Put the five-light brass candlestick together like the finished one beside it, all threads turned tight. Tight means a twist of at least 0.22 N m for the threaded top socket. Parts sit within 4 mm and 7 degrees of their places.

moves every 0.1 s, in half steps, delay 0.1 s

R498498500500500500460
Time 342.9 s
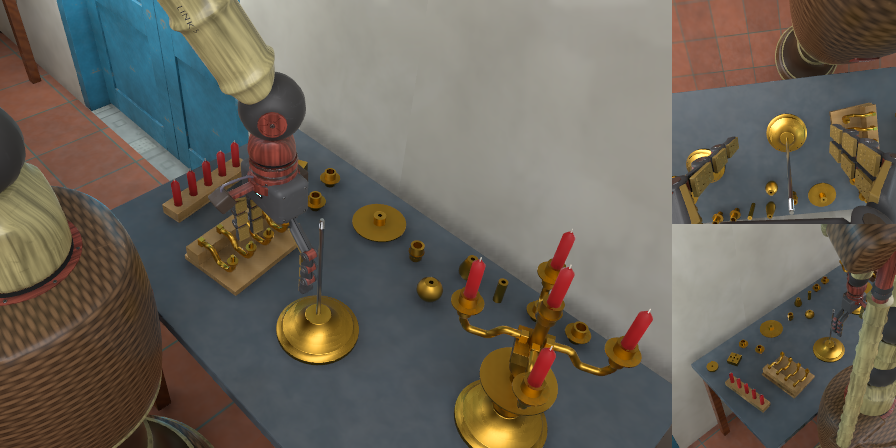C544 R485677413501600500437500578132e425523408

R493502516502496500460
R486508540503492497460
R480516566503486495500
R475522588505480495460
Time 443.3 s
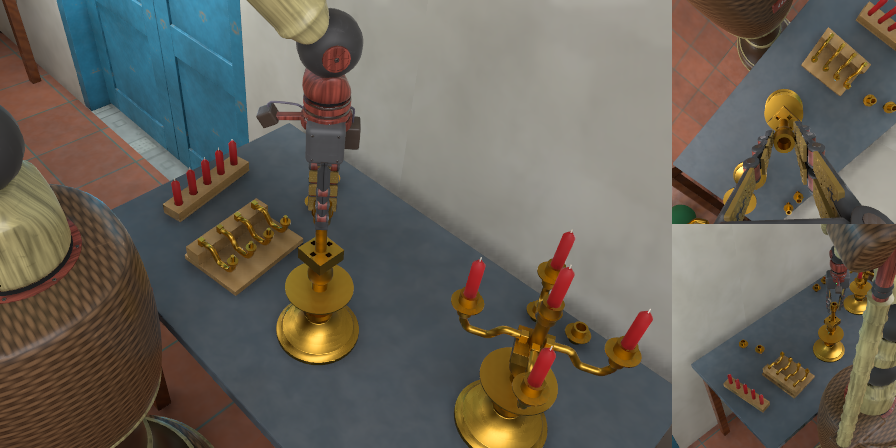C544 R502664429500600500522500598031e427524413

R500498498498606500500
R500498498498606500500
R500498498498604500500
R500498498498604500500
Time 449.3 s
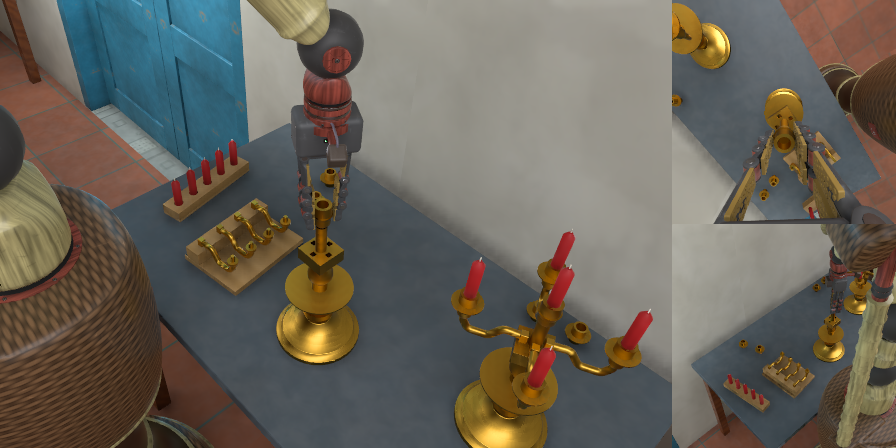C544 R502664429500600500400500499031e427524413

R498498498500606500500
R498498498500606500500
R498498498500606500500
R498498498500606500500
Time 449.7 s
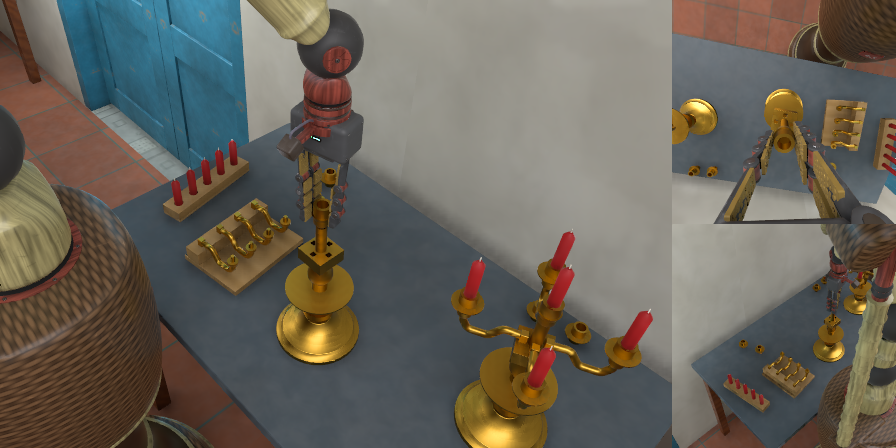C544 R502664429500600500423500564031e427524413

R498498498500604500500
R498498498498604500500
R498498498498606500500
R498498498498606500500
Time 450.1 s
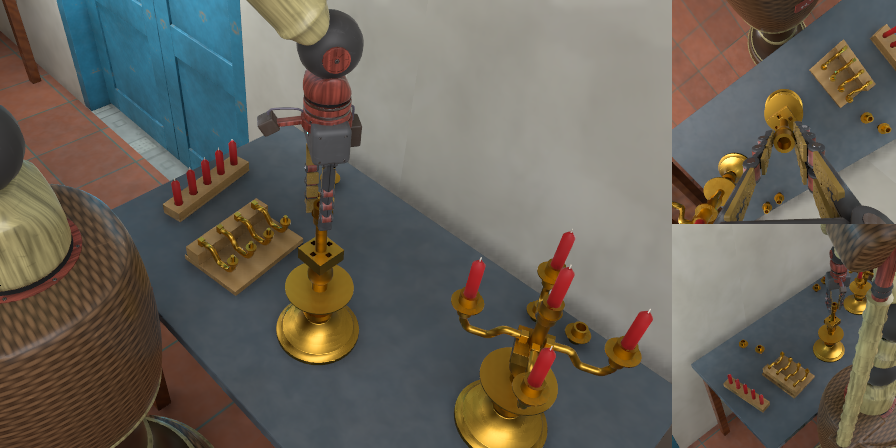C544 R502664429500600500491500600031e427524413

R498498498498606500500
R498498498498606500500
R498498498498606500500
R498498498498606500500
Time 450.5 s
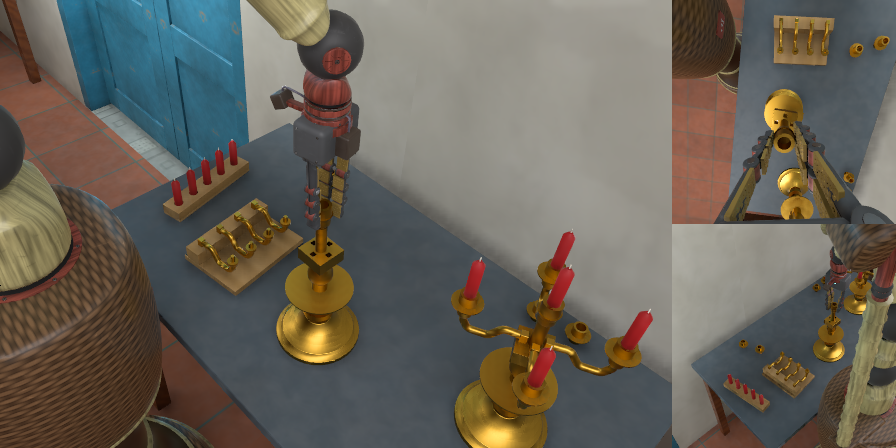C544 R502664429500600501565499576031e427524413

R498498498498606500500
R498498498498606500500
R498498498498606500500
R498498498500606500500
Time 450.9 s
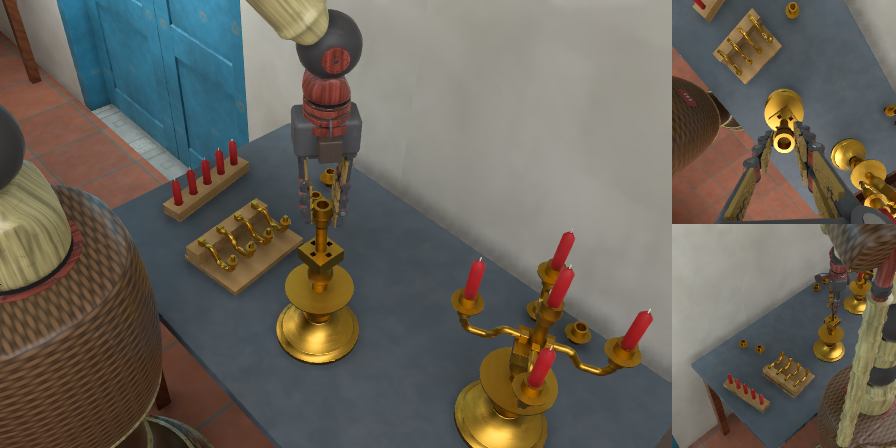C544 R502665429501600500600499496031e427524413

R498498498500606500512
R498498498500606500500
R498498498500598500500
R498498498500560500500
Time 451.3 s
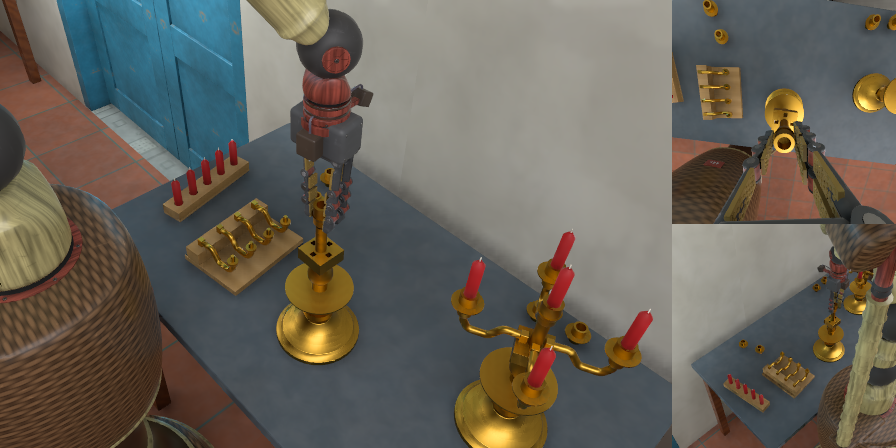C544 R502665429501600500567500426032e427524413

R500496498500522500500
hold
R498496500
hold
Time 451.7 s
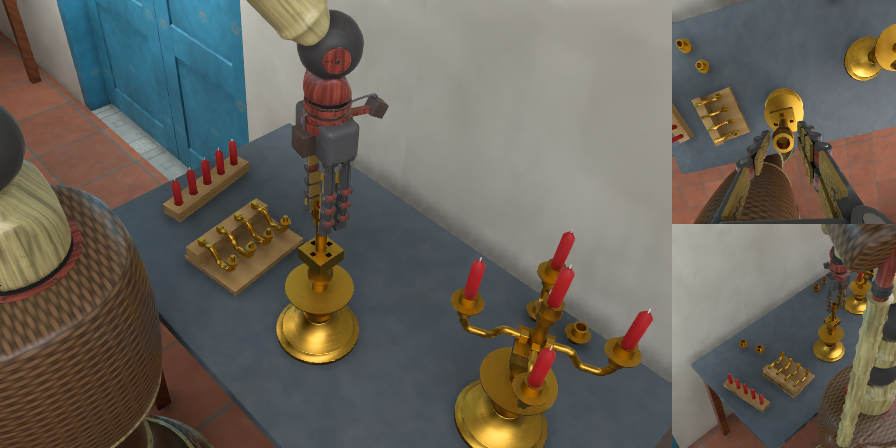C544 R502665429500600500553500415044e427524413

hold
hold
R498498498500456500500
R498498498500412500500
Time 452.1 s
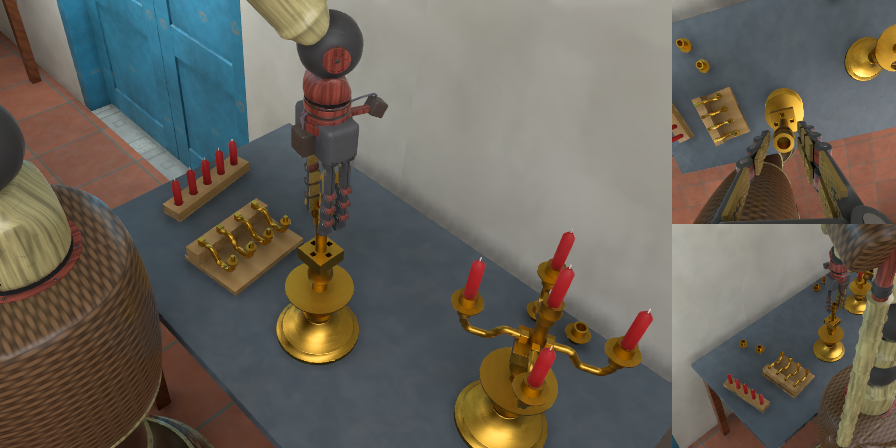C544 R502665429500600500556500417044e427524413

R498496500500394500500
R498496500500394500500
R498496498500394500500
R498498498502394502500
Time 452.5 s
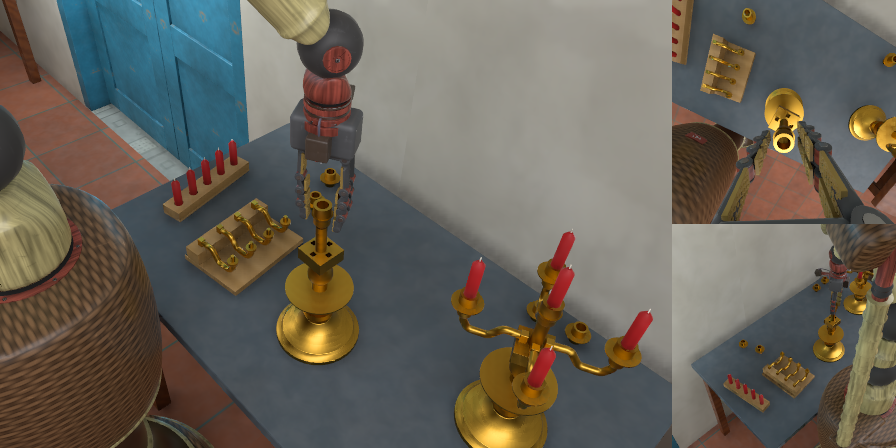C544 R502665429500600500600500491044e427524413

R498498498502394502500
R498496498500396500500
R498496498500396500500
R498496500502394500500
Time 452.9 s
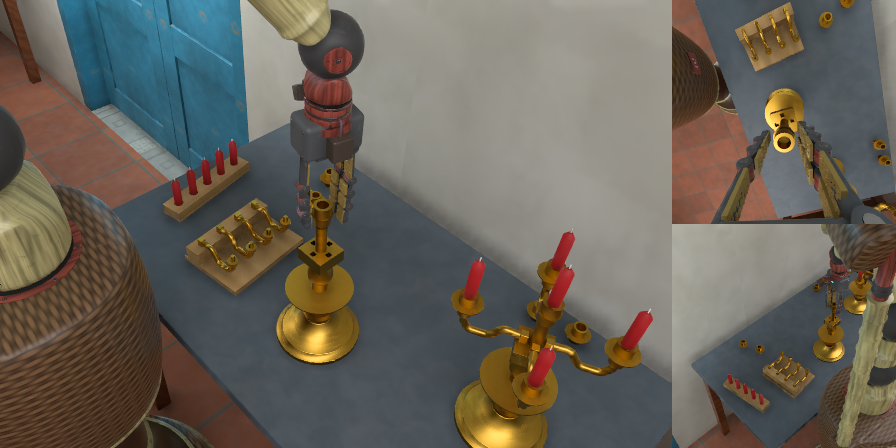C544 R502665429500600500576500565044e428524413

R498498500502394500500
R498498498500394500500
R498498498500394500500
R498496500500394500500
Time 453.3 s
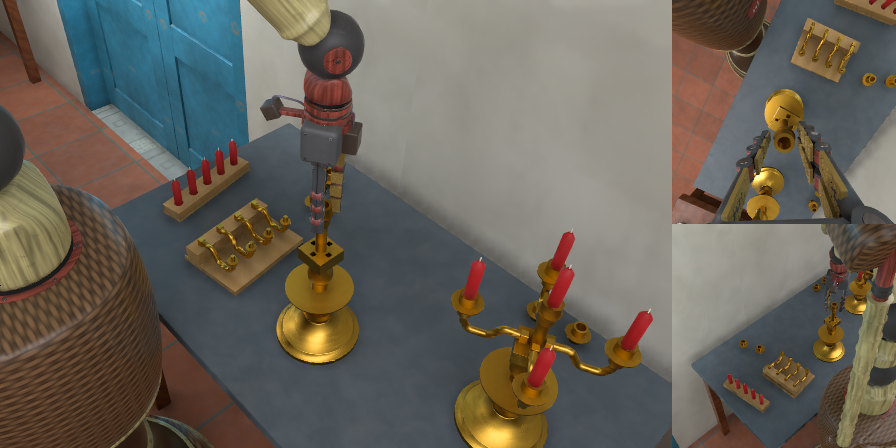C544 R502665429500600500506500600044e428524413

R498496500500394500500
R498496498502396500500
R498498498502396500500
R498498498500394500500
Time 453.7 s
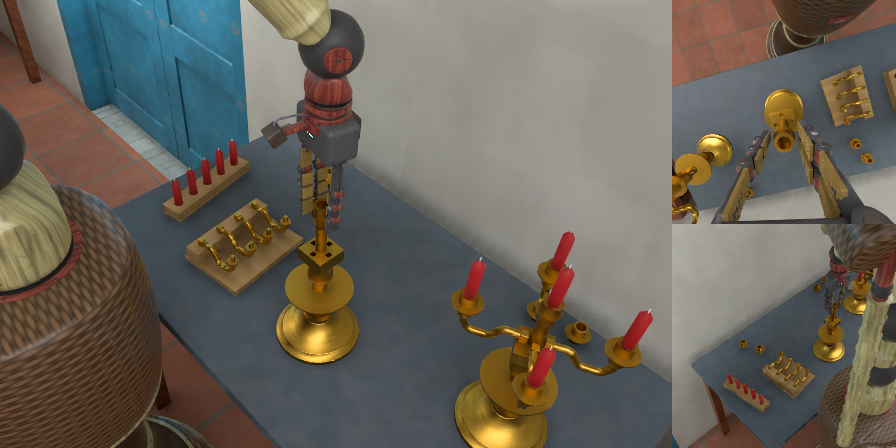C544 R502665429500600500433500575044e428524413

R498498500500394500500
R498496500502394500500
R498496498502394500500
R498496498500394500500
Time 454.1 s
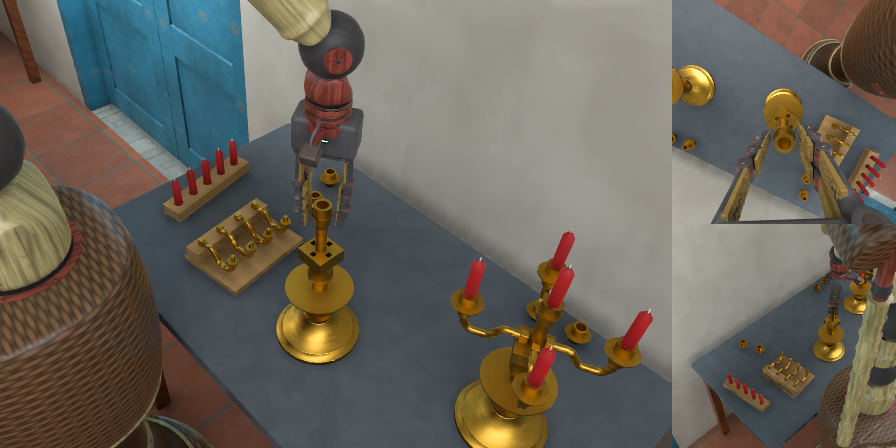C544 R502665429500600500401500514044e428524413

R498498498500394500500
R498498500500396500500
R498498500502396500500
R496496501502394500460
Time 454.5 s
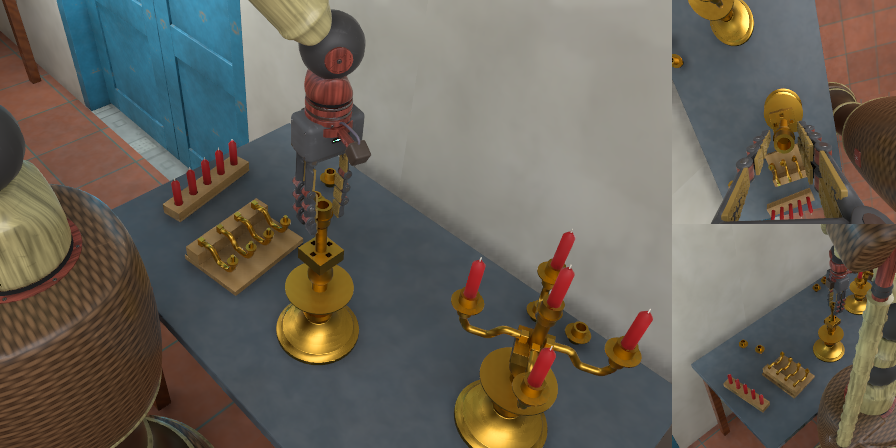C544 R502665429500600500427500431044e428524413

R496496499502394500460
R498496498500402500460
R498498498500438500500
R498498500500478500460
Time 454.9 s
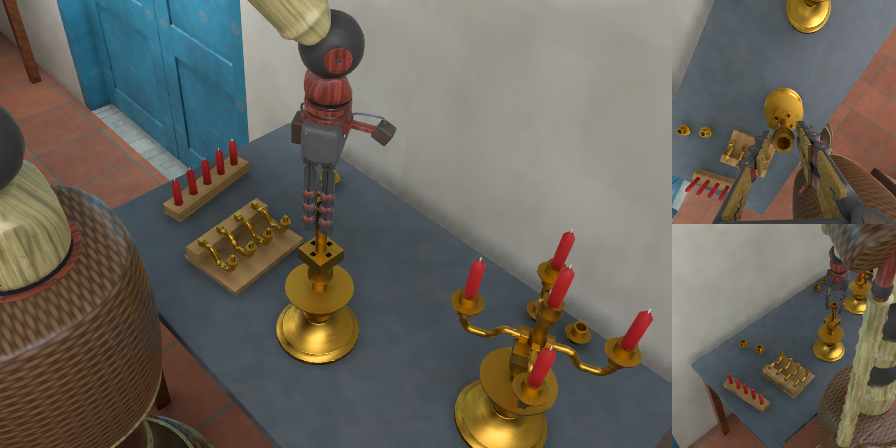C544 R502665429500600500485500401034e428524413

hold
hold
hold
hold
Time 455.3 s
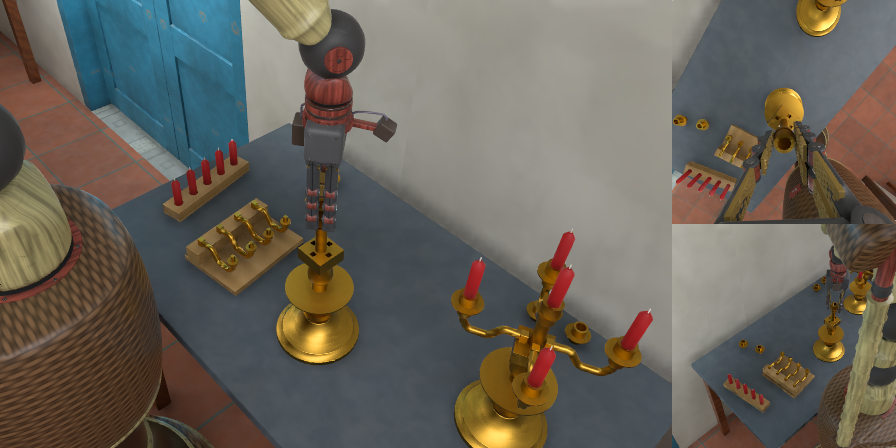C544 R502665429500600500486500401031e428524413

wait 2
R498496498500544498500
R498498498500588498500
R498498498500604500500
R498498498500606500500
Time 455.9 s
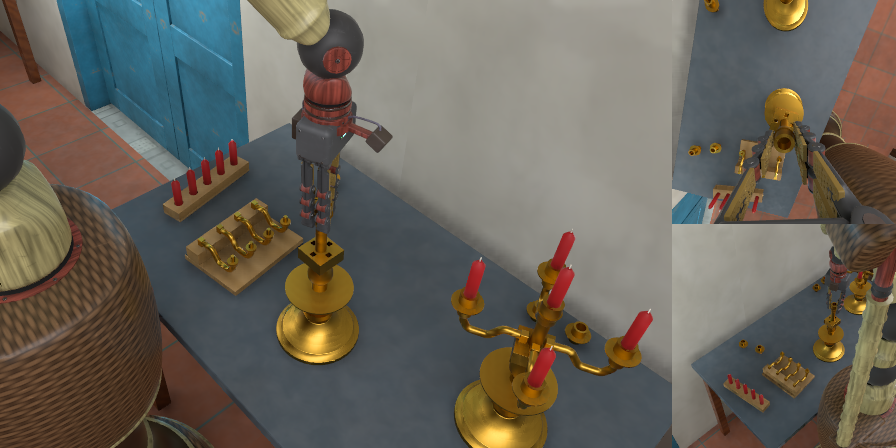C544 R502665429500600500447500415031e427524413

R498498498500606500500
R498498498500606500500
R498498498498606500500
R498498498498606500500
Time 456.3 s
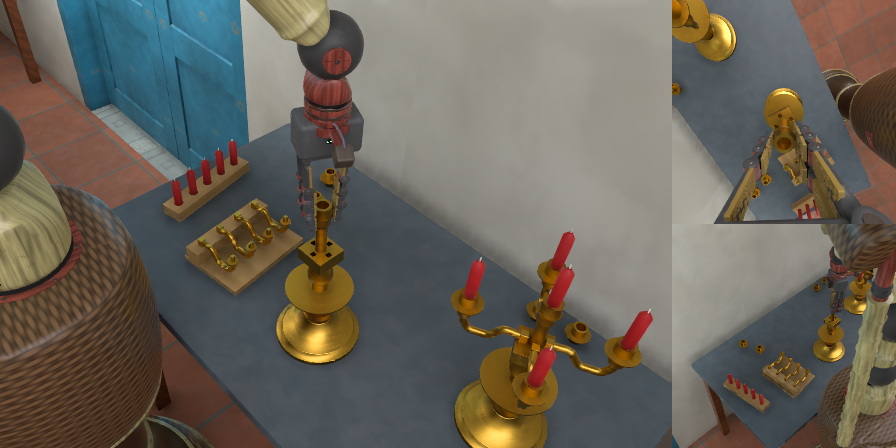C544 R502665429500600500401500489031e427524413

R498498498500606500500
R498498498500606500500
R498498498500606500500
R498498498500606500500
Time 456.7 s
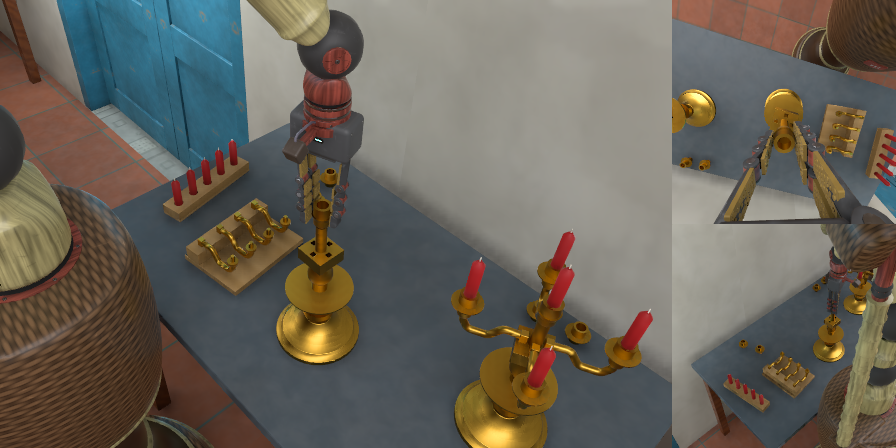C544 R502665429500600500423500564031e428524413

R498498498500606500500
R498498498498606500500
R498498498498606500500
R498498498500604500500
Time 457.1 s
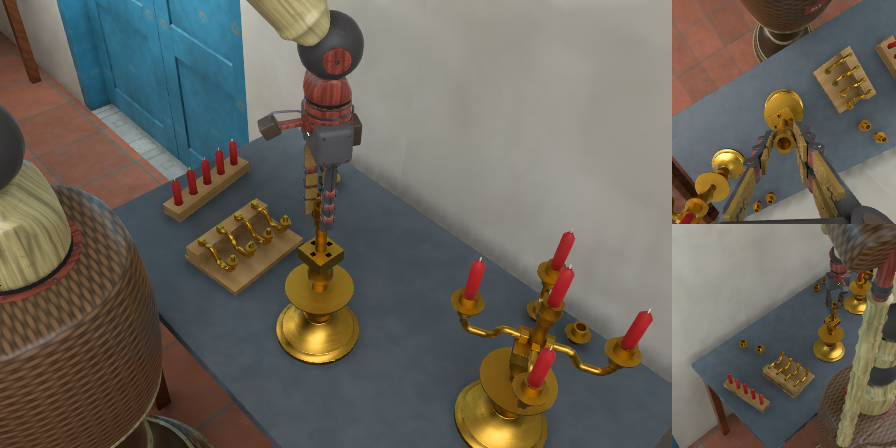C544 R502665429500600500482500598031e428524413

R498498498498604500500
R498498498498606500500
R498498498498606500500
R498498498498606500500
